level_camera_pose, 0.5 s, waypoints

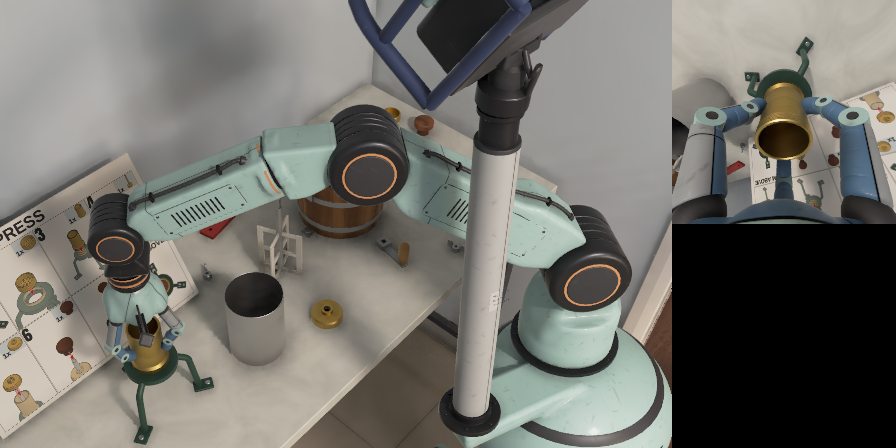R -276 1042 752, 1 100 0, -99 1 16, 46, tips 0 -31 146, 27 15 146, -27 15 146. Base. Camera 1205, 1 72 70, 100 -2 0
R431761438501600500401501516046t500500500i500500500m500500500 B500500500

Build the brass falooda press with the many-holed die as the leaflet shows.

R431760438501600500477500597031t500519493i476487489m525485488
